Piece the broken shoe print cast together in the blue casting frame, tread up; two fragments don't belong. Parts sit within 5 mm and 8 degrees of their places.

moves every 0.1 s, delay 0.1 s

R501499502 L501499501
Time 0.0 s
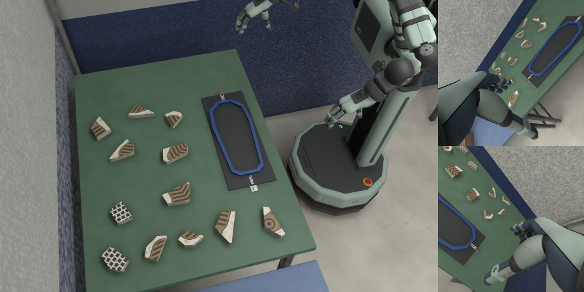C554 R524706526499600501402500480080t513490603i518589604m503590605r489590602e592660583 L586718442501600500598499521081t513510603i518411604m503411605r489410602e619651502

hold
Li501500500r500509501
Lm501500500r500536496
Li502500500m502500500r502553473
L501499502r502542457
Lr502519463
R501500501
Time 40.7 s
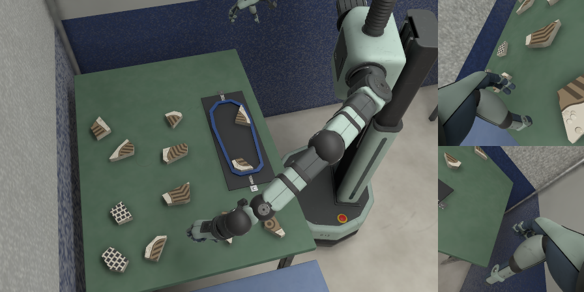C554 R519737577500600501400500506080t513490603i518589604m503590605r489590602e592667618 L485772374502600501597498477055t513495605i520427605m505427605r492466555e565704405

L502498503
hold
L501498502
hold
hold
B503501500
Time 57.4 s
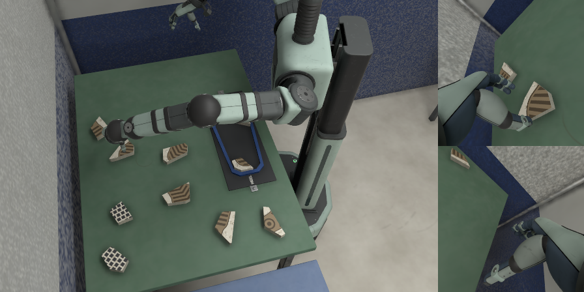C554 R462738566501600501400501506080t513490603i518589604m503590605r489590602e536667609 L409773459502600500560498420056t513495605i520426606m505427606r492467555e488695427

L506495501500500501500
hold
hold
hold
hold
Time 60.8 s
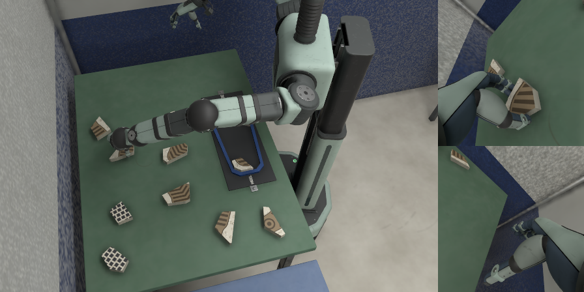C554 R464737567500600501400500506080t513490603i518589604m503590605r489590602e536667609 L412784461502600500559498419049t513492605i520429606m505433606r492467555e486702428

Lt500502500i500503500m500506500
Li500504500m500500499
Li500504500
Li500505500
Lt500496500i500501500m500503500
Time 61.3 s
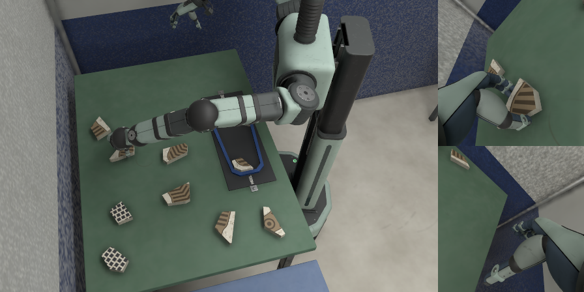C554 R464737567500600501400500506080t513490603i518589604m503590605r489590602e536667609 L412784461502600500559498419047t513494605i520433606m505436605r492467555e486702428

Lt501488499i500504499m500507499r500499498
Lt501481498i500507499m500509498r500500497
Lt501481498i499509499m500508498
Lt501480497i499511498m499511497r500500498
Lr500500498
Lr500500498
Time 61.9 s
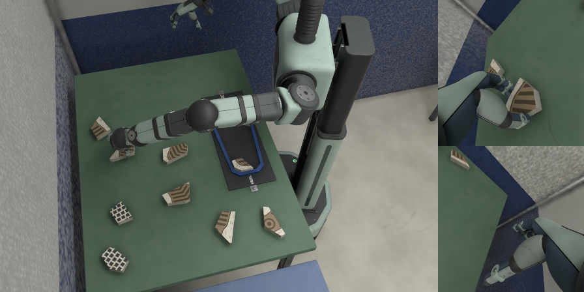C554 R464737567500600501400500506080t513490603i518589604m503590605r489590602e536667609 L412784461502600500559498419042t513491605i520434605m505439605r492466552e486702428

Lr500500498
L502497500
L502489500r500499498
L503479500500499500500
L510470501500496500500
L521468501500491501500r500499499
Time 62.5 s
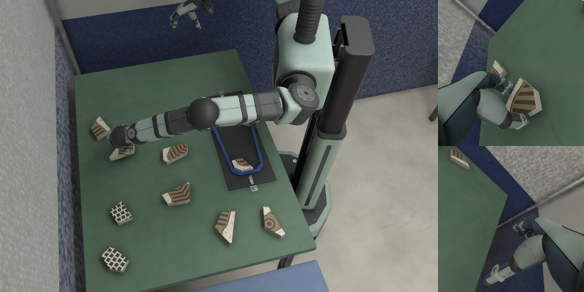C554 R464737567500600501400500506080t513490603i518589604m503590605r489590602e536667609 L412780461503600500559498419042t513492605i520435605m505439605r492465548e487699428

L537477502500484500500
L550490502500479500500
L558497502500477500500e529471479
L559499502501477500500e526477482
L559500502501476499500e523479489
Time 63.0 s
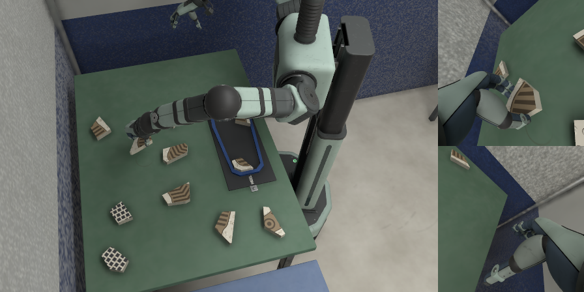C554 R464737567500600500400500506080t513490603i518589604m503590605r489590602e536668609 L432771461501600500580499441042t513492605i520435605m505439605r492464548e500679419

L559499503500476499500
L555500503500478499500
L547500503500481500500
L535503502500486499500
L521505501500491499500
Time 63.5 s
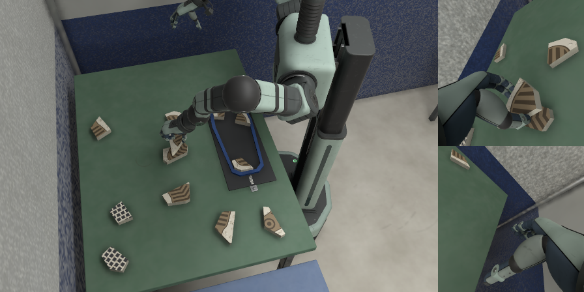C554 R464737567500600501400500506080t513490603i518589604m503590605r489590602e536667609 L460771462501600500598499478042t513492605i520435605m505439605r492464548e509669419

L510505500
hold
hold
hold
hold
